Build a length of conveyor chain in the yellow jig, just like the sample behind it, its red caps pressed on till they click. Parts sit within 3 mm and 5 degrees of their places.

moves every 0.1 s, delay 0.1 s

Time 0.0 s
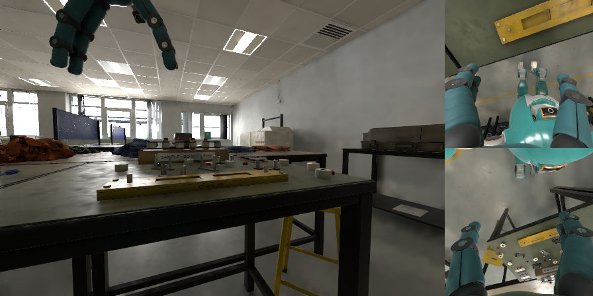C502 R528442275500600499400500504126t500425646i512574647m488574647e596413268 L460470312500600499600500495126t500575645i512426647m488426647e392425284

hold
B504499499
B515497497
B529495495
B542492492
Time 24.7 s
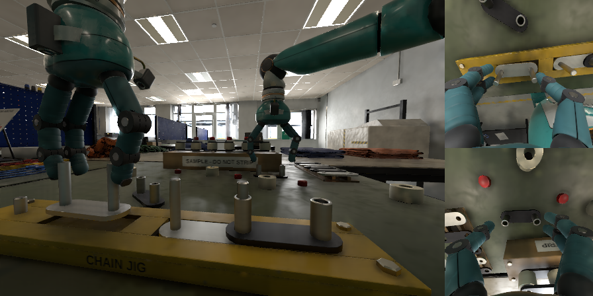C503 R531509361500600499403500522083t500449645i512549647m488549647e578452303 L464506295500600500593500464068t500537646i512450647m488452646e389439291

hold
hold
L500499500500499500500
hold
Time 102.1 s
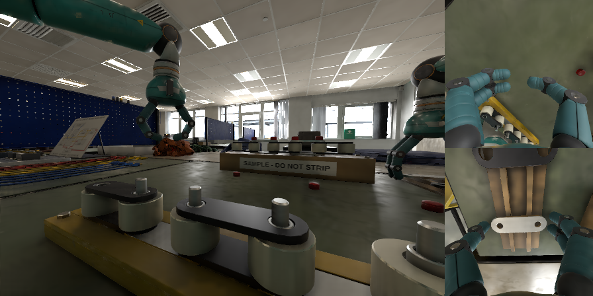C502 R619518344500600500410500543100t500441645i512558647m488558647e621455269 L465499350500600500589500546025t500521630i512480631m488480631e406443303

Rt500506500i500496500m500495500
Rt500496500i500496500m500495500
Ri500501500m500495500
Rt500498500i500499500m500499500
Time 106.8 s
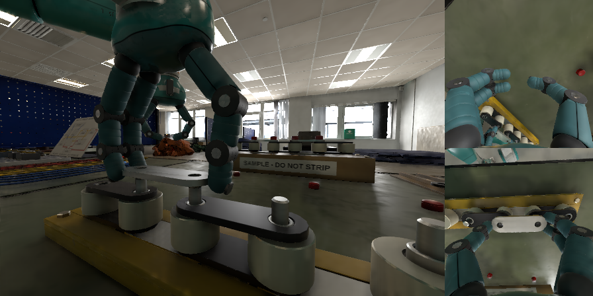C502 R484504288500600500410500544085t500447646i512549647m488549646e557435301 L465499350500600500589500546025t500521630i512480631m488480631e406442303

R500504500
R500504500
R500504500
R500503500
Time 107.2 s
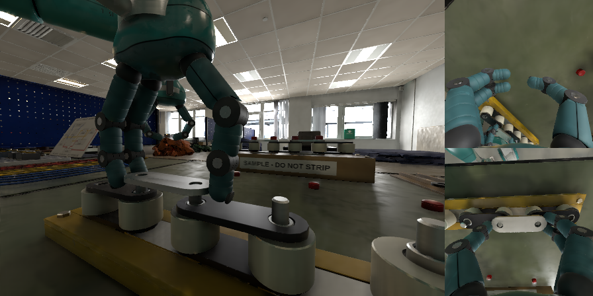C502 R484505288500600500410500544085t500447646i512549647m488549646e557436302 L465499350500600500589500546025t500521630i512480631m488480631e406442303

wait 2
Rt500505500i500496500m500496500
R500500500t500499500i500499500m500499500
Rt500499500i500502500m500502500
R500499500t500497500i500503500m500503500
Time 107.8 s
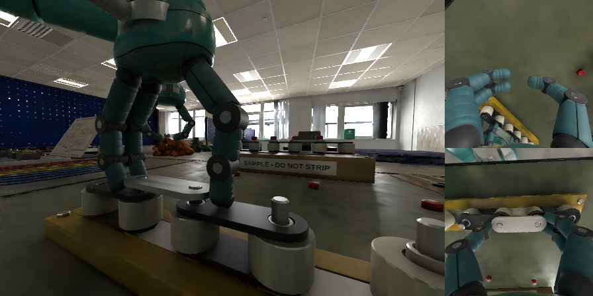C502 R484506288500600500410500544086t500446645i512549647m488549646e557436302 L465499350500600500589500546025t500521630i512480631m488480631e406442303

Rt500497500i500504500m500504500
R500498500t500495500i500507500m500508500
R500495500t500497500m500506500
R502491500
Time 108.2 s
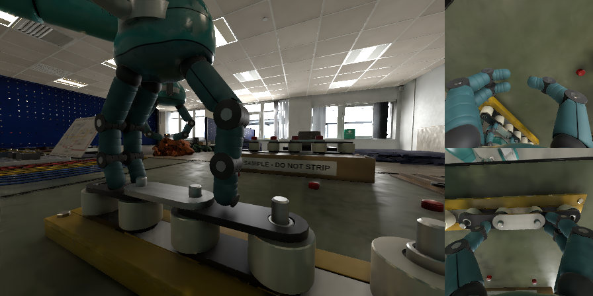C502 R484506288500600500410500544094t500443646i512553647m488553647e557436302 L465499350500600500589500546025t500521630i512480631m488480631e406442303

R507488502
R514487504
R526489508
R539492512e541497492
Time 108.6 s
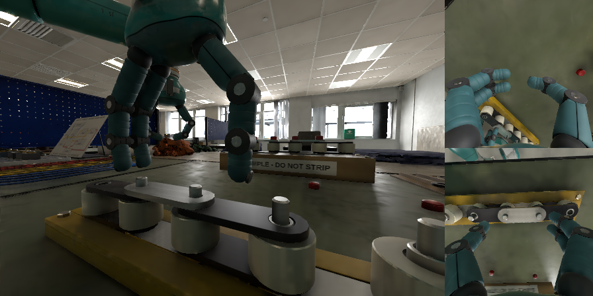C502 R487501289500600500410500544099t500441646i512557647m488557647e561434300 L465499350500600500589500546025t500521630i512480631m488480631e406442303

R551495515
R558498517
R562502519
R562504519500499499500e558511473
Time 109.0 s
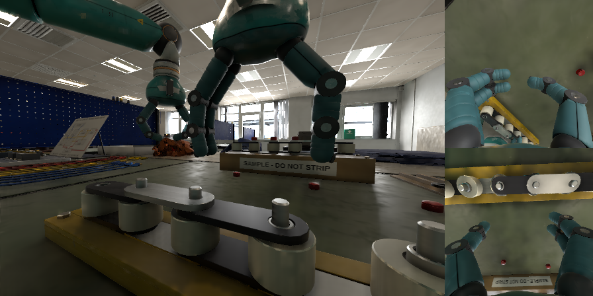C502 R508499294499600500410500544099t500441646i512557647m488557647e583436295 L465499350500600500589500546025t500521630i512480631m488480631e406442303

R562505518e554510468
R562506518e549512465
R562507518e544513463
R562508518e539512461
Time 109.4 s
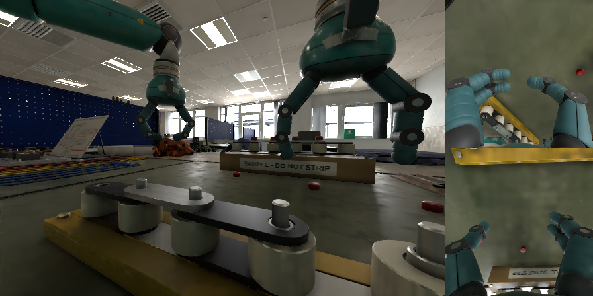C502 R535501302499600500410499543099t500441646i512557647m488557647e607441281 L465499350500600500589500546025t500521630i512480631m488480631e406442303

R562508519501500499500
R562510519
R562510518
R561509518500500499500
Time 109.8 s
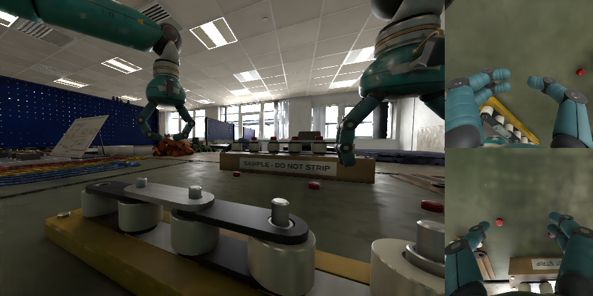C502 R562505310499600500410499543099t500441646i512557647m488557647e622447264 L465499350500600500589500546025t500521630i512480631m488480631e406442303

R561509518
R561509518
R556509516500500499500
R548509514
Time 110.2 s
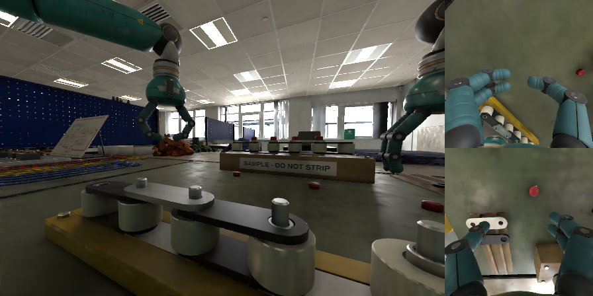C502 R589509317499600500410499543099t500441646i512557647m488557647e627449253 L465499350500600500589500546025t500521630i512480631m488480631e406442303

R536508511
R526507508
R517505505
R509504503
